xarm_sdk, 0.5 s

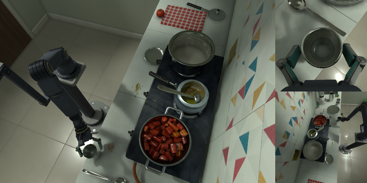R 429 -377 75, 46 -54 -70, -76 -65 0, 96. Camera 767 -422 1093, -20 41 -89, 94 35 -6
arm.set_servo_cartesian([429.5, -376.7, 74.8, 179.9, -45.2, -49.7])
arm.set_gripper_position(850)

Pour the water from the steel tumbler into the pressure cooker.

arm.set_servo_cartesian([433.1, -381.6, 59.4, 179.9, -45.0, -49.6])
